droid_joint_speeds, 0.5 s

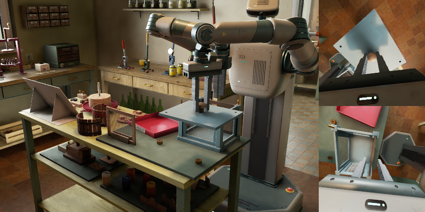R joints 115 20 -94 123 -68 82 10, 421 -19 214, 0 0 -100, -100 -1 0, 42. L joints 115 11 -113 57 119 -89 103, 742 93 255, 0 0 -100, 89 -46 0, 32. Torso joints 539. Base. Camera 1662 681 611, -72 -62 -31, -65 76 -1

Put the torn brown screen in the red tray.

[-0.11, -0.01, -0.09, 0.07, -0.17, -0.07, 0.06, 0.67, 0.00, 0.00, 0.00, 0.00, 0.00, 0.00, 0.00, 0.88, 0.000, 0.000, 0.000, 0.000]
